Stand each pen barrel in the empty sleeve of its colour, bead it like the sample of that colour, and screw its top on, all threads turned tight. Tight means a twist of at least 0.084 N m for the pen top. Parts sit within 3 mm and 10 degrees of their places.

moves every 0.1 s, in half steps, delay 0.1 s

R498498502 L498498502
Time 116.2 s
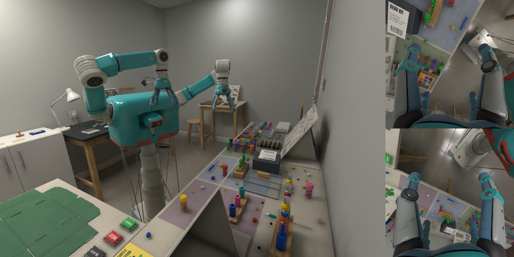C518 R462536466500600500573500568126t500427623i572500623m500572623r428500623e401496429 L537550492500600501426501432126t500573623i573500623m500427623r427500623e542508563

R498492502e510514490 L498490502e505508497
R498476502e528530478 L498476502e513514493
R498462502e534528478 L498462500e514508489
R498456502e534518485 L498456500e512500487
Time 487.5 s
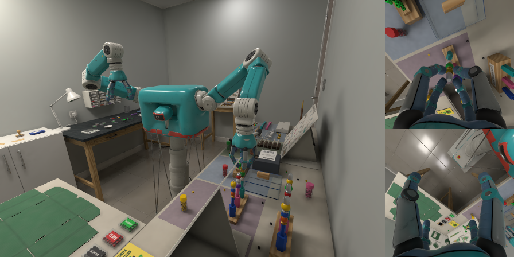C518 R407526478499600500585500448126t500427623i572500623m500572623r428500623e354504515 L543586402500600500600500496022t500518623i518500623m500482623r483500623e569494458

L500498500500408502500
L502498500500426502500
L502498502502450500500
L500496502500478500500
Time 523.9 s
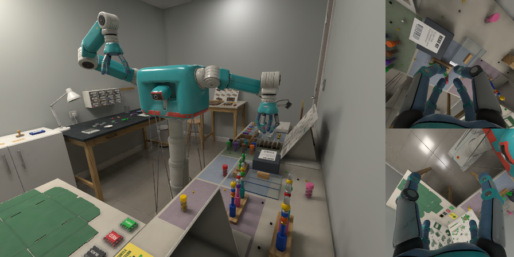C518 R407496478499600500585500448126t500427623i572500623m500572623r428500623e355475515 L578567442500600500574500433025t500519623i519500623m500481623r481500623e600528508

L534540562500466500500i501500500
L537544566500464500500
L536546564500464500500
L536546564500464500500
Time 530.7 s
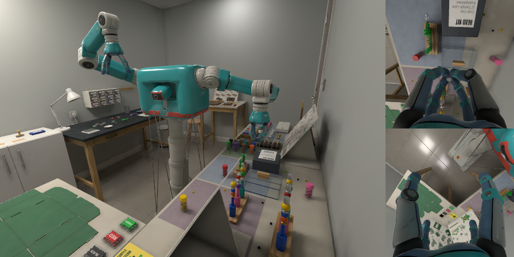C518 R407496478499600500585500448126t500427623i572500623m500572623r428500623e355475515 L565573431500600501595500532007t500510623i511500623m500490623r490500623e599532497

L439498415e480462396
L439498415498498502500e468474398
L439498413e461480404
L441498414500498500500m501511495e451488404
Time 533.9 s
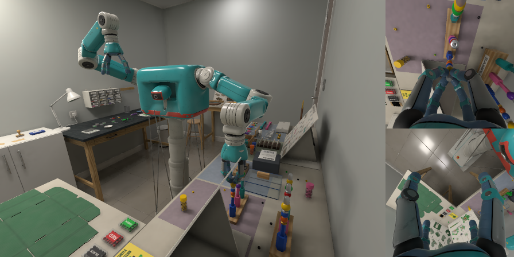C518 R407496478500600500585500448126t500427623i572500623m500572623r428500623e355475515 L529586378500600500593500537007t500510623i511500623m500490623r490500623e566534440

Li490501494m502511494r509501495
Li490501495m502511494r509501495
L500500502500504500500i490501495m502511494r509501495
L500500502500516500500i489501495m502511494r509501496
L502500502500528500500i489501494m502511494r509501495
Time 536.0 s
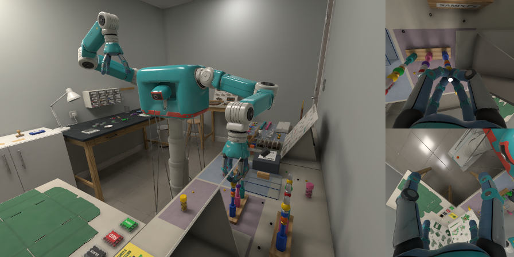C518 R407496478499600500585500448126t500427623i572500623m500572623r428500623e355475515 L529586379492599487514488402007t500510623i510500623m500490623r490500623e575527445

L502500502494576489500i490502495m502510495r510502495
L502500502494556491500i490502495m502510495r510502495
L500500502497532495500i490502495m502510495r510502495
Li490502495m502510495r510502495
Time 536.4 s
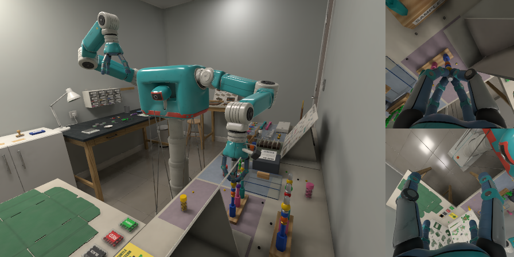C518 R407496478500600500585500448126t500427623i572500623m500572623r428500623e355476515 L529586379492599487463485408007t500511623i511500623m500490623r490500623e575526445

Li490502495m502510495r510502495
Li490502495m502510495r510502495
Lt500494497i492501496m501508496r507501496
Lt500498499i497500499m500503499r503500499
L500498500t500501500i501500500m500499500r499500500
Lt500502500i502500500m500498500r498500500
Lt500503500i503500500m500497500r497500500
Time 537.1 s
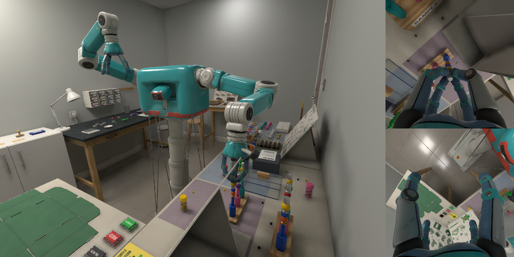C518 R407496478499600500585500448126t500427623i572500623m500572623r428500623e355476515 L529586379493599487461485409009t500512624i512500623m500489623r489500624e575525445

Lt500504500i504500500m500496500r496500500
Lt500504500i504500500m500495500r495500500
hold
hold
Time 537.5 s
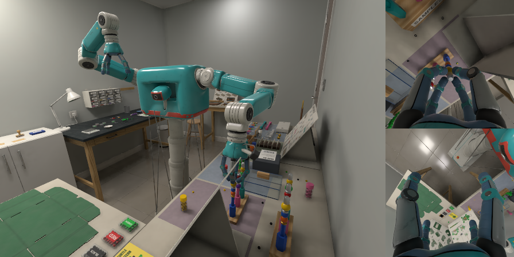C518 R407496478499600500585500448126t500427623i572500623m500572623r428500623e355476515 L529586379493599487461485409017t500516623i515500623m500485623r485500623e575526445

hold
hold
L502496502500496502500
L502496502500488502500
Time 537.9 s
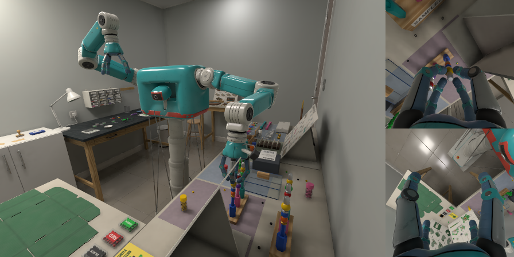C518 R407496478499600500585500448126t500427623i572500623m500572623r428500623e355476515 L529586379492599487462485409021t500517623i517500623m500483623r483500623e575526445

L500496502501472504500
L500496502504454507500
L500498502506434509500
L500498502508416510500
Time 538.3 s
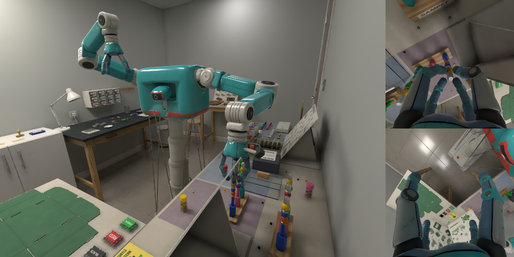C518 R407496478499600500585500448126t500427623i572500623m500572623r428500623e355476515 L529586379492599486482485403021t500517623i517500623m500483623r483500623e575526445

L500498502509408512500
L502498502509408512500e499514504
L502498502509408512500
L500498500507406513500
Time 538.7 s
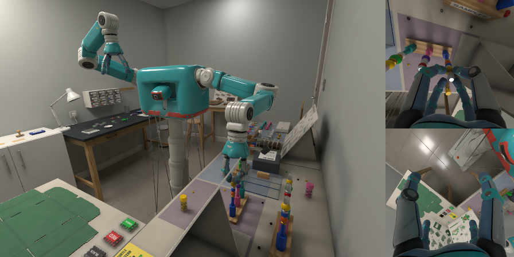C518 R407496478499600500585500448126t500427623i572500623m500572623r428500623e355476515 L529586380492599487555493417021t500517623i517500623m500483623r483500623e575528446

L500496500507406513500
L500496502509408514500
L500498502509408514500e495520503
L500498502509406512500
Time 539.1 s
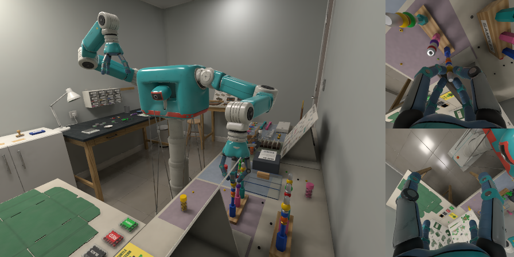C518 R407496478499600500585500448126t500427623i572500623m500572623r428500623e355476515 L529586379492599487596504473021t500517623i517500623m500483623r483500623e574530446

L502498502509406512500
L500498502509410512500
L500498502506426511500
L500498500504444507500
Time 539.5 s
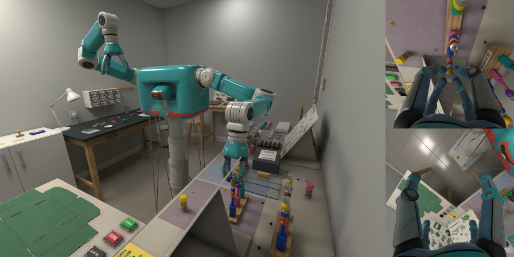C518 R407496478499600500585500448126t500427623i572500623m500572623r428500623e355475515 L529586379492599487590513541021t500517623i517500623m500483623r483500623e573534447

L502496500503470503500
L500496502
L500498502
L500498502500500500500
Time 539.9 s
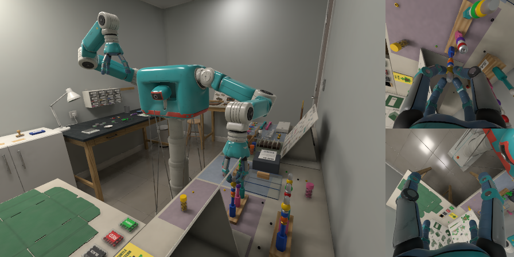C518 R407496478499600500585500448126t500427623i572500623m500572623r428500623e355475515 L529586379492599487581514557021t500517623i517500623m500483623r483500623e573535447

hold
Lt500495500i496500500m500504500r505500500
Lt500494500i495500500m500505500
Lt500494500i495500500m500505500r506500500
Lt500494500i494500500m500505500r506500500
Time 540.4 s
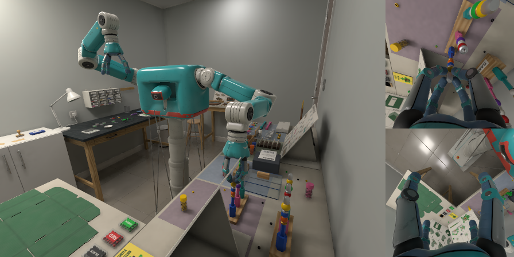C518 R407496478499600500585500448126t500427623i572500623m500572623r428500623e355475515 L529586380492599487581514557013t500512624i514500623m500486623r486500624e573535447

Lt500494500i494500500m500505500r506500500
Lt500499499i494500499m500501499r501500499
Lt500496497i494500497m500507496r507500496
Lt500492495i490500494m500512493r512500493
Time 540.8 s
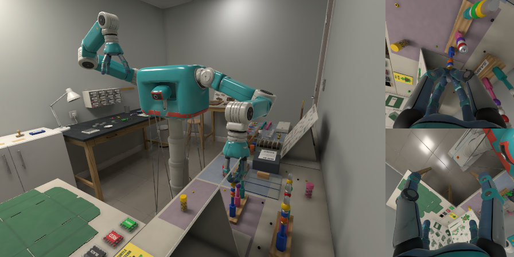C518 R407496478499600500585500448126t500427623i572500623m500572623r428500623e355475515 L529586380492599487581514557009t500510624i510500624m500487624r488500625e573535447

L502498500500502500500
L502498502498514498500
L500498502497530497500t500494497r512500494
L500498502497542495500
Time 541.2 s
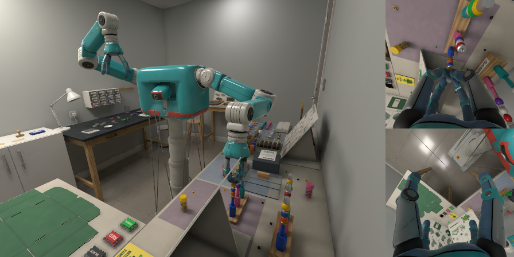C518 R407496478499600500585500448126t500427623i572500623m500572623r428500623e355475515 L529586380492599487585514551007t500509623i509500623m500488623r489500624e573535447

L500498500494550493500
L500498500494566491500
L500498502492582490500
L502498502491590488500
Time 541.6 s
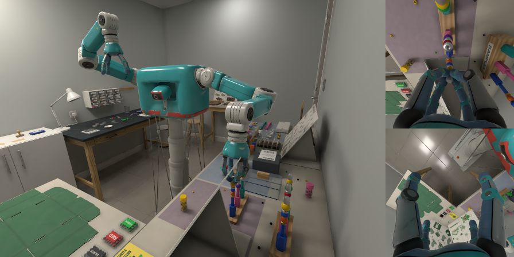C518 R407496478499600500585500448126t500427623i572500623m500572623r428500623e355475515 L529586379492599487599509508007t500509623i509500623m500488623r489500624e573533446

L500498502491592488500
L500498502491592488500
L500498502491590488500i492499495m499510495
L500498502491590488500e500498498
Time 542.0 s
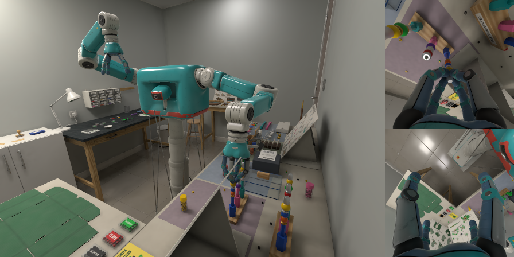C518 R407496478499600500585500448126t500427623i572500623m500572623r428500623e355475515 L529586379492599487586500449007t500509623i509500623m500488623r489500624e574530446

L500498502491592488500m499510495
L500498502491592488500i492499496m499510496
L502498502491592486500i492499496m499510496r513499493
L500498500491592488500i492499496m498510496r513499493
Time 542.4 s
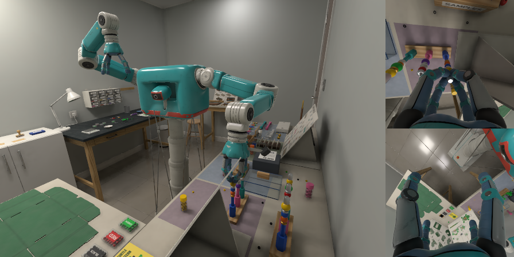C518 R407496478499600500585500448126t500427623i572500623m500572623r428500623e355475515 L529586380492599487524489404007t500509623i509500623m500489623r489500624e575528446

L500498500491588488500i492499496m498510495r513499493
L502498502492574490500m498509495
L502498502494554493500m498509495
L500498502497530497500m498509496
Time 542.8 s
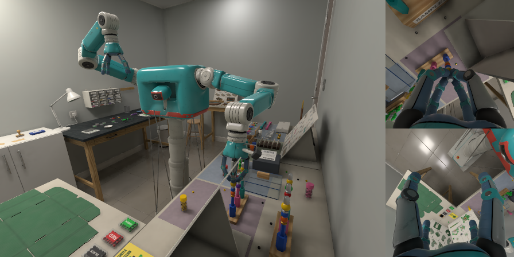C518 R407496478499600500585500448126t500427623i572500623m500572623r428500623e355475515 L529586379492599487464485408007t500509624i510500623m500489623r489500624e575526445

Lm498509496
Lt499492496i490500495m498510496r513500493
Lm498510495
Lt500494497i493500496m499508496r510500495
Lt500498499i497500499m500503499r504500499
L502496502t500501500i501500500m500499500r499500500
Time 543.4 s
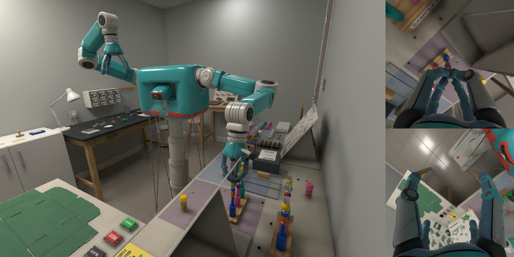C518 R407496478499600500585500448126t500427623i572500623m500572623r428500623e355475515 L529586379492599487456484411007t500509624i510500623m500489623r489500624e575525445

Lt500502500i502500500m500498500r498500500
Lt500503500i503500500m500497500r497500500
Lt500504500i504500500m500495500r496500500
Lt500506499i505500500r495500499
Lt500504499r497500499
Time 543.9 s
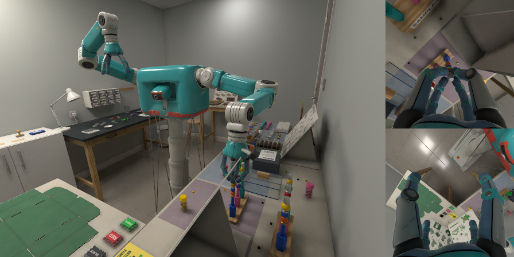C518 R407496478499600500585500448126t500427623i572500623m500572623r428500623e355475515 L529586379492599487456485411015t500514624i513500623m500485623r485500624e575525445

Li503500500
hold
hold
L500498500500496500500
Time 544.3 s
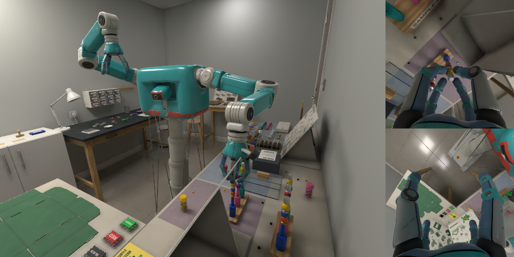C518 R407496478499600500585500448126t500427623i572500623m500572623r428500623e355475515 L529586379492599487456484411021t500518623i517500623m500483623r483500623e575525445

L500496500500488502500
L500496502503472503500
L500496502506454507500
L500498502506432511500
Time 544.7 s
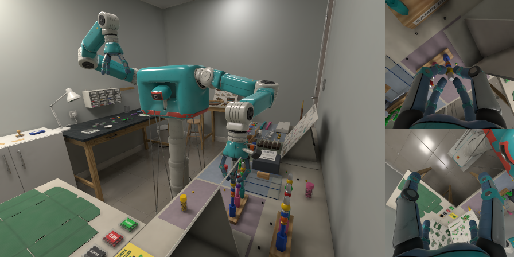C518 R407496478499600500585500448126t500427623i572500623m500572623r428500623e355475515 L529586379492599487471485405021t500518623i517500623m500483623r483500623e575525445

L500498502507414513500
L500498502509406512500
L500498500509404512500e497518503
L500498500509406512500
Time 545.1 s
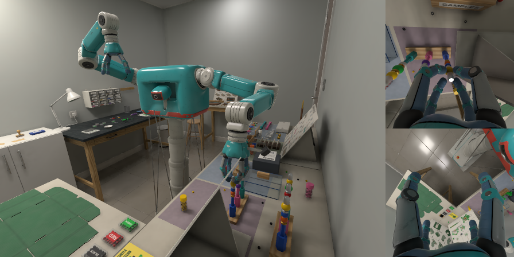C518 R407496478499600500585500448126t500427623i572500623m500572623r428500623e355475515 L529586379492599487536490407021t500518623i517500623m500483623r483500623e575527445

L500498502509406512500
L502496502509404512500
L500496502509404514500
L500498502509406514500
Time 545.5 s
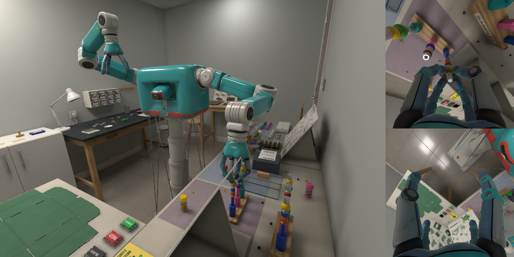C518 R407496478499600500585500448126t500427623i572500623m500572623r428500623e355475515 L529586379492599487585500447021t500518623i517500623m500483623r483500623e574530446

L502498502509406512500
L502498502509406512500
L498498500507408513500e495522505
L498498500506424511500
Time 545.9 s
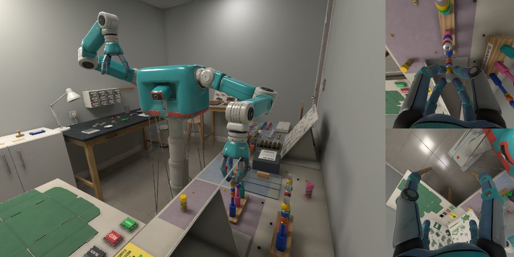C518 R407496478499600500585500448126t500427623i572500623m500572623r428500623e355475515 L529586379492599487598510516021t500518623i517500623m500483623r483500623e574533447

L500498502506444507500
L502496502503468503500
L502496502
hold
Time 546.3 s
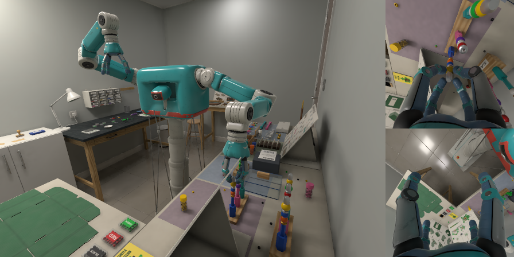C518 R407496478499600500585500448126t500427623i572500623m500572623r428500623e355475515 L529586379492599486580514558021t500518623i517500623m500483623r483500623e573535447

hold
Lt500496500i495500500m500504500r504500500
Lt500495500m500505500r505500500
Lt500495500i494500500m500505500r505500500
Lt500495500i494500500m500505500r505500500
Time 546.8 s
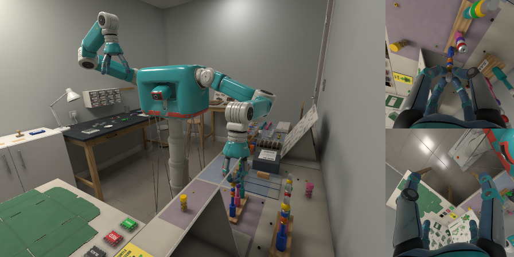C518 R407496478499600500585500448126t500427623i572500623m500572623r428500623e355475515 L529586379492599486581514557014t500514623i514500624m500486623r486500623e573535447

Lt500495500i494500500m500505500r505500500
Lt500495500m500501500r506500500
Lt500498499i495500498m500504498r504500498
Lt500495496i490500494m500510494r509500494
Lt500492494i485500490m500515491r514500491
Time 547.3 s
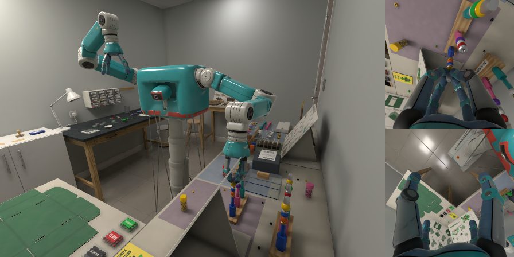C518 R407496478499600500585500448126t500427623i572500623m500572623r428500623e355475515 L529586379492599486581514557009t500510624i511500625m500487624r489500625e573535447

Lt500491495i485500491m500515492
L500498502500502500500t500492496i486500492
L500498502500514498500
L500498500497530497500
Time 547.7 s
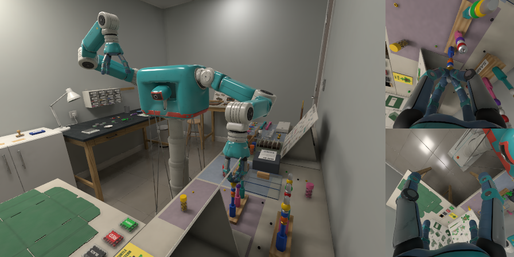C518 R407496478499600500585500448126t500427623i572500623m500572623r428500623e355475515 L529586379492599486581514557007t500509622i509500623m500489623r489500623e573535447

L500498500495542495500
L500498502494550493500
L500498502494566491500
L500498502494582489500
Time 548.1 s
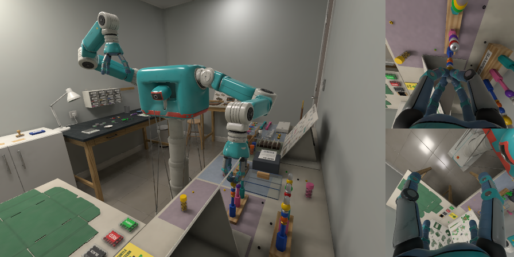C518 R407496478499600500585500448126t500427623i572500623m500572623r428500623e355475515 L529586379492599486593512535007t500509623i509500623m500489623r489500623e573534447

L502498502491590488500
L500498500491592488500
L500498502491592488500
L500498502491590488500
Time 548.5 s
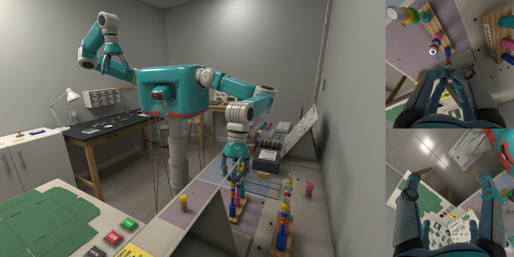C518 R407496478499600500585500448126t500427623i572500623m500572623r428500623e355475515 L529586379492599487593503465007t500509623i509500623m500489623r489500623e574531446

L500498502491590488500
L502498502491592488500m500512493
L502498500491592488500
L500498500491592488500
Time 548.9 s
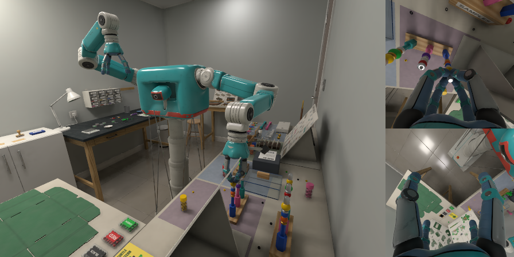C518 R407496478499600500585500448126t500427623i572500623m500572623r428500623e355475515 L529586380492599487549493413007t500510623i509500623m500490623r489500623e575528446

L500498502491592488500
L500498502491588488500
L500498502492574490500
L500498502494554493500t500491495m499511495r514500492
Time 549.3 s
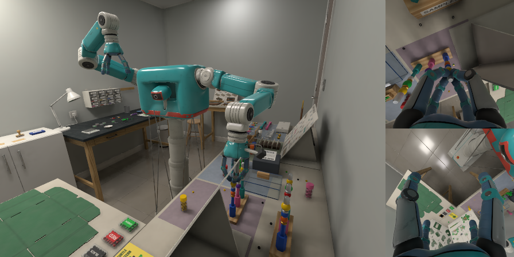C518 R407496478499600500585500448126t500427623i572500623m500572623r428500623e355475515 L529586379492599487481486403007t500510623i509500623m500490622r489500623e575525445

L502498502497530497500
hold
hold
hold
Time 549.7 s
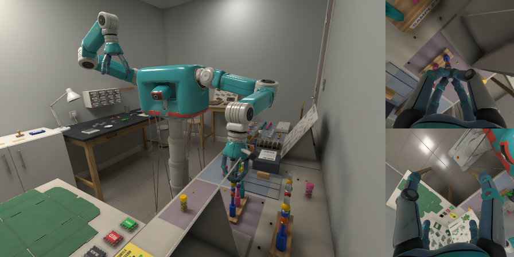C518 R407496478499600500585500448126t500427623i572500623m500572623r428500623e355475515 L529586380492599487456485411007t500510623i509500623m500490623r489500623e575524445

Lt500495497i493500496m500506497r507500496
L500496500t500499500i499500500m500501500r501500500
Lt500502500i501500500m500499500r499500500
Lt500503500i502500500m500497500r497500500
L500498502t500503499i503500499m500496499r496500499
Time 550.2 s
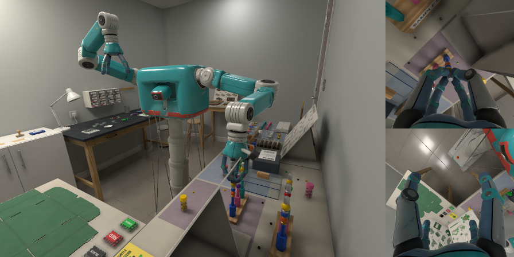C518 R407496478499600500585500448126t500427623i572500623m500572623r428500623e355475515 L529586379492599487456485411009t500511624i511500624m500489623r488500624e575524445

Lt500505500i507500499m500494500r495500500
Lt500504500i505500500m500496501
Lm500498501
Lr499500500
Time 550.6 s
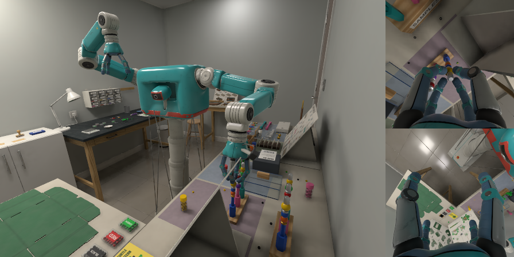C518 R407496478499600500585500448126t500427623i572500623m500572623r428500623e355475515 L529586379492599487456485411019t500516623i516500623m500484623r484500623e575524445

hold
L500496502500498500500
L500496502500494500500e498510500
L500496500500482502500e498510500
L500498502503464505500
